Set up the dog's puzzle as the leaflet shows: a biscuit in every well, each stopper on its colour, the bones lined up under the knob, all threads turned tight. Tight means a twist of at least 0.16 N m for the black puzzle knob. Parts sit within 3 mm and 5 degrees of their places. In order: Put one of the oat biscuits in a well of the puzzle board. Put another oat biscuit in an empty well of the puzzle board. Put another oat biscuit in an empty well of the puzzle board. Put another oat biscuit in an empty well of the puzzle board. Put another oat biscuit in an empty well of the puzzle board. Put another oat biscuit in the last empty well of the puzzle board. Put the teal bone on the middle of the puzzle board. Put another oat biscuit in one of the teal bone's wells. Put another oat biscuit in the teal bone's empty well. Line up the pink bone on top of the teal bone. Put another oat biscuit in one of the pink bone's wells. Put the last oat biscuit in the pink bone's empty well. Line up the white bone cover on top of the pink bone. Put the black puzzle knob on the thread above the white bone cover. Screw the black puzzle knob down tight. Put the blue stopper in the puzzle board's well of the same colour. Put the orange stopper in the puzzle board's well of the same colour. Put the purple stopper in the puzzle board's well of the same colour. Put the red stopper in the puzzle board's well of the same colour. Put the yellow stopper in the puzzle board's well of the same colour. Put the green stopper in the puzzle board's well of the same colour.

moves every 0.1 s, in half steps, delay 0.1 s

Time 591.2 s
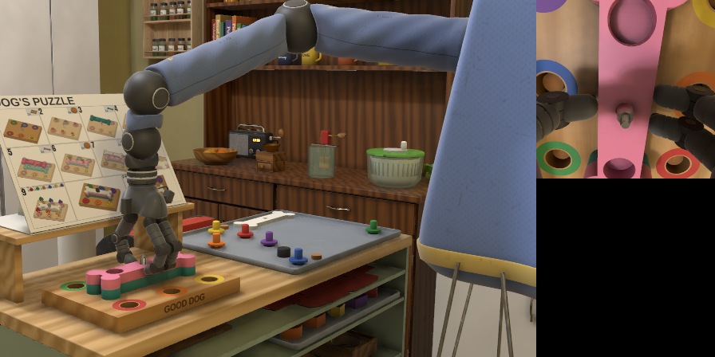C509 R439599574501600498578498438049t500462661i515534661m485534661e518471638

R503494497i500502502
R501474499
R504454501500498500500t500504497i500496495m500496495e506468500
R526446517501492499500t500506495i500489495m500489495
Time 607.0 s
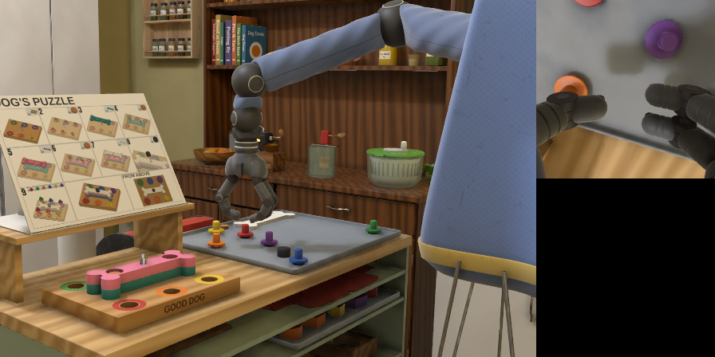C509 R486594676500600499592500461032t500472659i515526660m485526660e584465694

R475504602501512501500
R476504601501512501500e480514494
R476504601503512500500
R476504601503512500500
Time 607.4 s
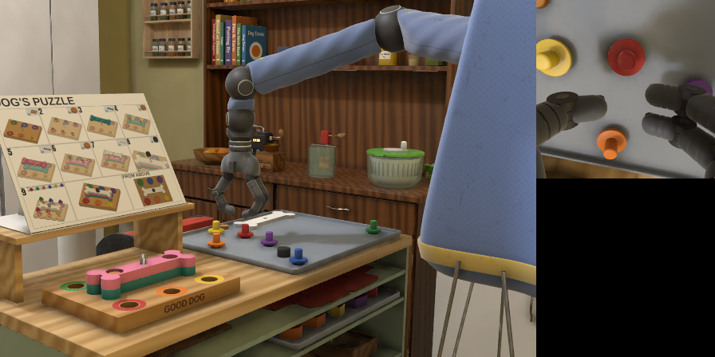C509 R480596702500600499588499452032t500472659i515526660m485526660e581468693

R476506598501512501500
R479508589503510503500
R485514564504506501500
R492522534503504500500
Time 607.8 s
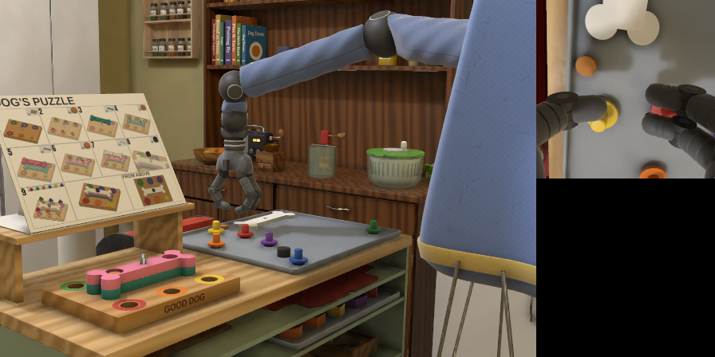C509 R476599719500600499584499446032t500472659i515526660m485526660e575473691

R496514510
hold
R500496497
hold
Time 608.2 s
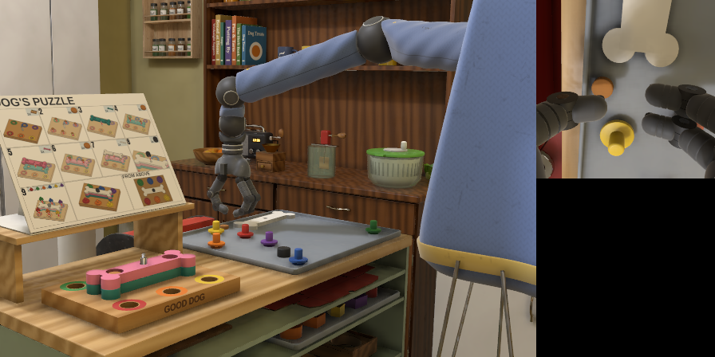C509 R475602723500600500584500445032t500472659i515526660m485526660e573474690

R500500497
R499518499
R497534497
R497540497
